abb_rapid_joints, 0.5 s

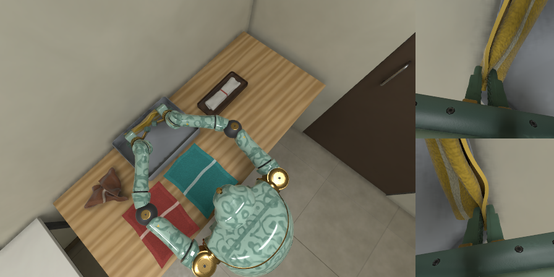R joints 120 12 -87 55 -146 67 -55, 872 -101 133, 82 2 -58, 58 -3 82, 8. L joints 124 12 -96 55 -139 65 -50, 868 102 136, 81 0 -58, -58 -4 -81, 10. Torso joints 89. Base. Camera 275 69 1180, 25 -22 -94, -71 -70 -2
T_ROB_R: MoveAbsJ [119.8,12.2,-87.1,54.7,-145.6,67.0,-54.8], vmax, fine, tool0;
T_ROB_R: g_MoveTo 7.6;
T_ROB_L: MoveAbsJ [124.3,12.0,-95.6,55.3,-139.2,65.3,-50.3], vmax, fine, tool0;
T_ROB_L: g_MoveTo 10.0;
Set_torso [88.8];
Set_base [0.0,0.0,0.0];

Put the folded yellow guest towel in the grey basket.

T_ROB_R: MoveAbsJ [115.6,11.2,-87.8,52.5,-144.7,65.0,-54.5], vmax, fine, tool0;
T_ROB_R: g_MoveTo 6.1;
T_ROB_L: MoveAbsJ [119.8,11.3,-96.1,53.6,-138.6,63.3,-49.8], vmax, fine, tool0;
T_ROB_L: g_MoveTo 5.6;
Set_base [0.0,0.2,0.0];
